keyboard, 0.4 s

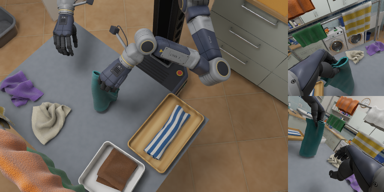R -302 903 579, 7 88 -46, -13 -45 -88, 50, tips 15 14 124, 21 79 126, 4 80 126, -12 80 121, -27 82 110. L -153 846 395, -39 92 4, 58 21 78, 0, tips 15 -38 124, 22 -53 126, 2 -49 126, -12 -47 122, -28 -49 109. Base. Camera 1099, 0 93 37, 100 0 0

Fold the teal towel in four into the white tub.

R> a2 f2 w2 k2 q2 j1 x1 L> d8 r34 s16 k12 q5 l7
